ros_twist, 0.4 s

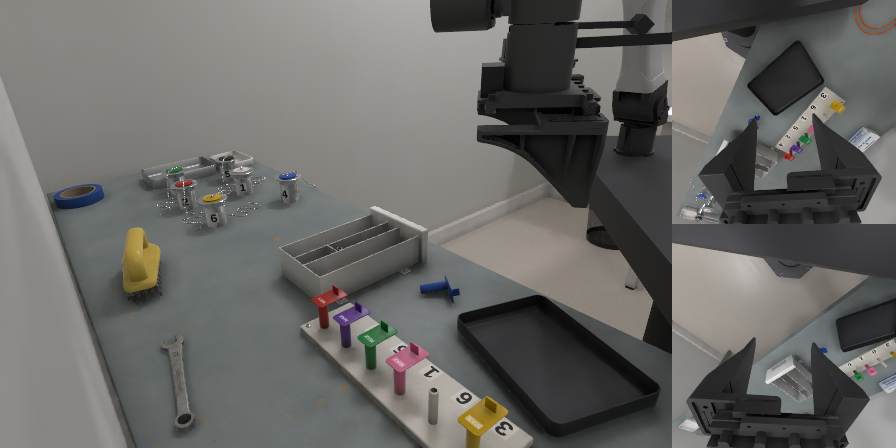R 265 -42 230, 4 3 -100, -4 100 2, 75. L 306 249 232, -1 -2 -100, 5 100 -2, 75. Camera 428 711 397, 23 -88 -42, -97 -23 -7

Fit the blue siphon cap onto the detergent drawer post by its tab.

right_twist: {linear: {x: 0.010, y: -0.012, z: 0.000}, angular: {x: 0.00, y: 0.00, z: 0.07}}
right_gripper: {position: 0.075}
left_twist: {linear: {x: 0.006, y: -0.007, z: -0.011}, angular: {x: 0.01, y: -0.03, z: -0.12}}
left_gripper: {position: 0.026}
